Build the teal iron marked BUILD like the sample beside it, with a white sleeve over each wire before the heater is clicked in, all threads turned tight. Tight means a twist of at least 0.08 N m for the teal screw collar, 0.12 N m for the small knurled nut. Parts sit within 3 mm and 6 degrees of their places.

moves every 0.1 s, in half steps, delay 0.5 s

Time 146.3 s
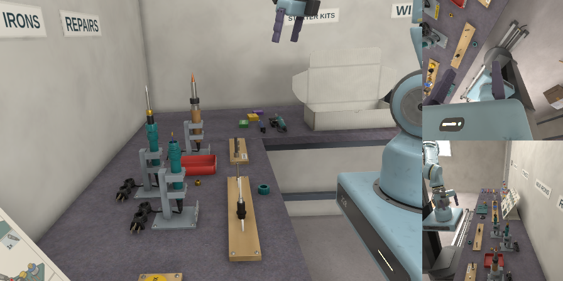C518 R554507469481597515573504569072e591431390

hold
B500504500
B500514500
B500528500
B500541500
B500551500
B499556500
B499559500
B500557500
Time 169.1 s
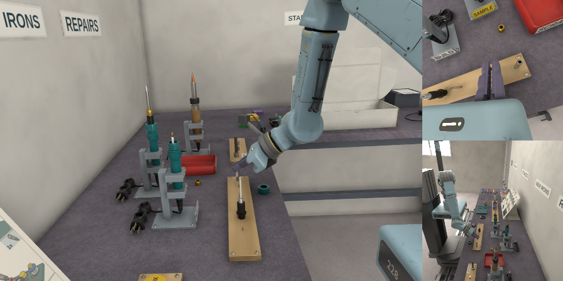C518 R508580442420556519523500597004e564477412

R456414465500490500500
R455414464499490502500
R453420464499490502500
R448440459500492500500e500474461
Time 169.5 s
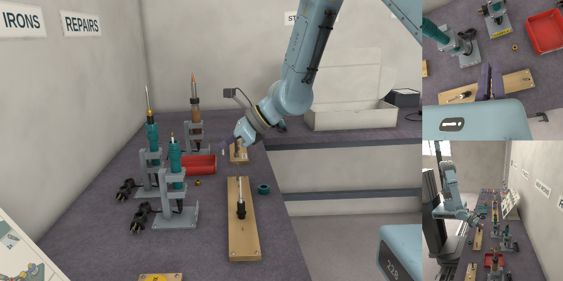C518 R499562434419557513516500599004e564462401

R442458454500494500500
R440480453500496500500
R443498457
R461516469
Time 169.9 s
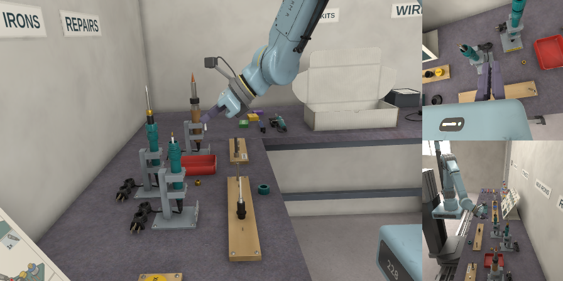C518 R491545427418557507509500600004e565451387

R482524486
R494516495
R498508499
hold
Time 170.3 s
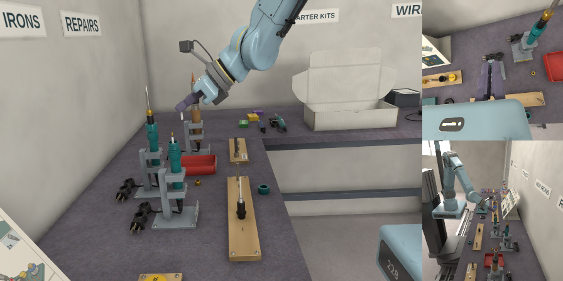C518 R479536418418557503504500600004e563447380

hold
hold
hold
hold
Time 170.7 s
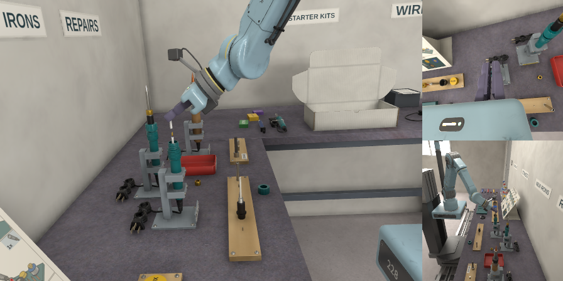C518 R473539413418557503504500600004e558449380

hold
R500502500
R500506500501500498500
R500510500
R500512500
R500512500
R500510500
R500510500
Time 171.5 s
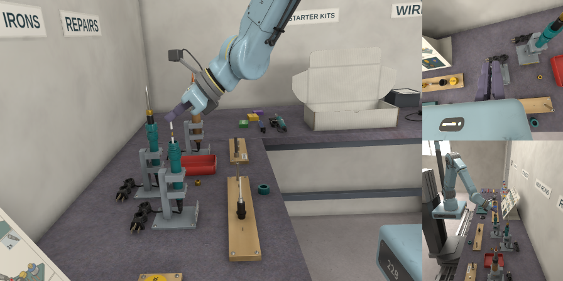C518 R474540413418557503504500600004e558449380

R500512500
R500512500
R500508500
hold
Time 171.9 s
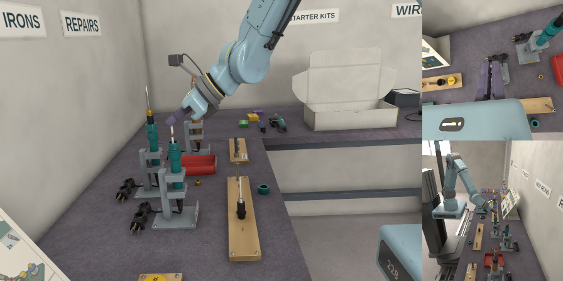C518 R474542413418557504504500600004e557450381

R500500500500500500510
R500500500500500500507
hold
hold
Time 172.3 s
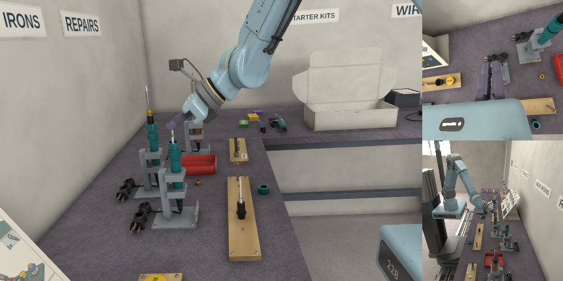C518 R474545413418557503504500600004e556451382

hold
hold
hold
hold
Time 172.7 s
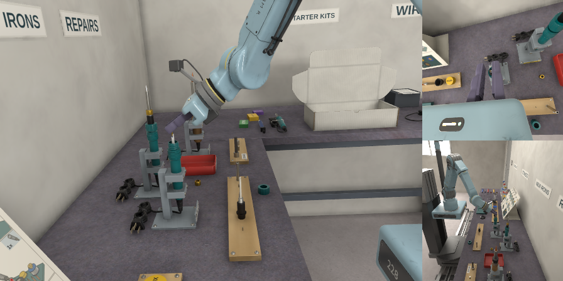C518 R474545413418557503504500600013e556451382

R515496500
R534494502500500500503
R556496501
R571510499498498499510
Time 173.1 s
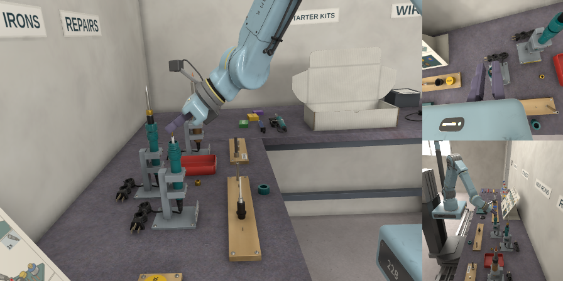C518 R474545413418557503504500600013e556451382

R577534495500494500500e532504525
R578560493500490500507
R573572493500490500500
R571574492500490500500
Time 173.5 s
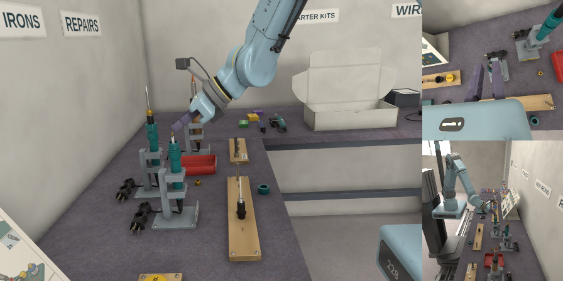C518 R479544414418557503504500600016e558450382

R572574491500490500500
R574574491500490500500
R574574491500490500500
R567574493497490501500e536560566
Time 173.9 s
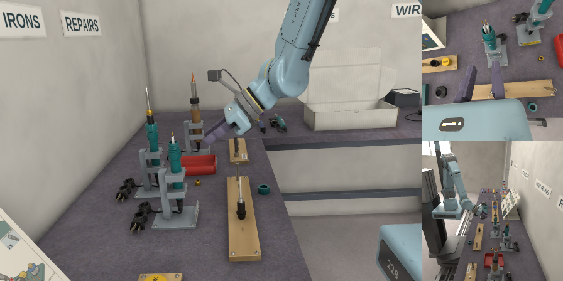C518 R495553413418557499499500600029e564451386

R539572491498492499500e521564560
R504566491500496500500
R478552490500498500500
R469532495
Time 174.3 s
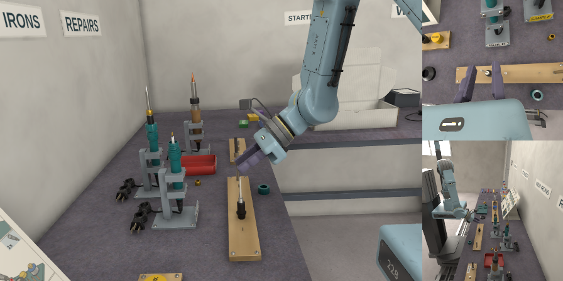C518 R511569411418557494492499600029e568460399

R477514497
hold
hold
hold
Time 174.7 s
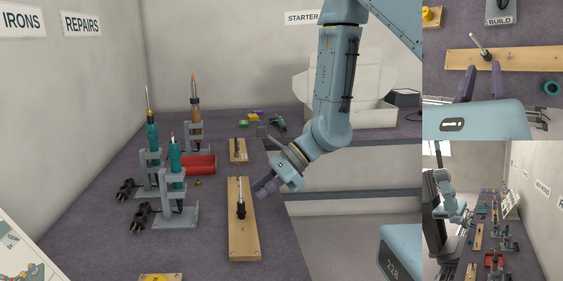C518 R517583410418557490487500599029e572473412

R500500500
hold
hold
R486510496
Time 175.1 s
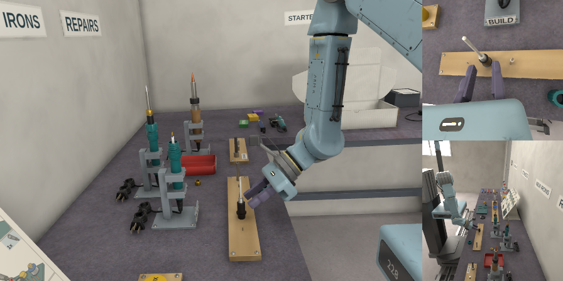C518 R513587409418556489487500599029e567478414

R475518491
R472520490501498498500
R478516490
R489510495500500500500
R496504498
hold
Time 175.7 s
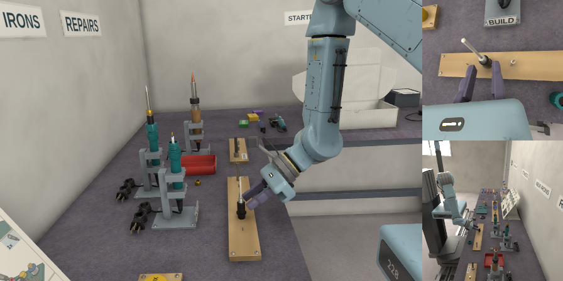C518 R511588408418557489487500599029e566479414

R500498500500500500471
hold
hold
hold
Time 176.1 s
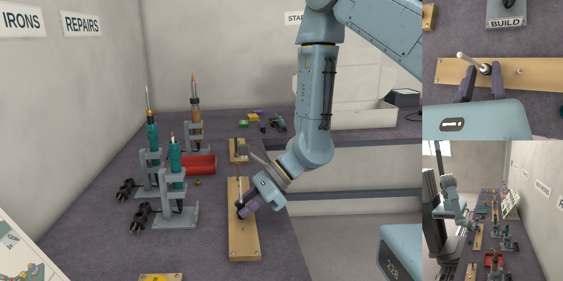C518 R508591407419557489487500599029e561482415

hold
hold
hold
hold
R500478500
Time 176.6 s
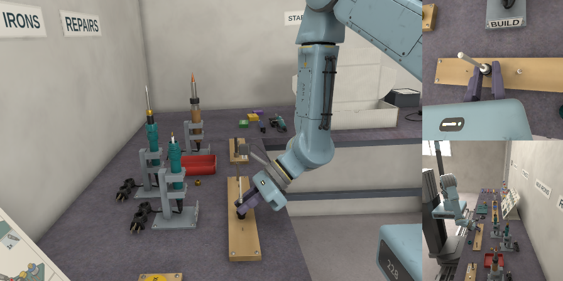C518 R508591407418557489487500599017e561482415

R497452501500502500500
R487428505500510500500e510432454
R474412508500518500500e504418436
R467402509500524500500e496412420
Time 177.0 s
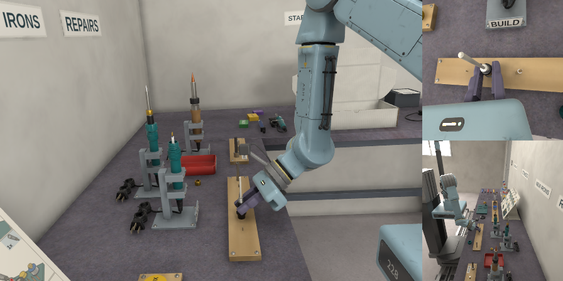C518 R508591407418557489487500599016e562482415

R463402510500526500500e495416412
R460398511502528501500e498420407
R462400512502530501500e502428407
R462400512499530502500
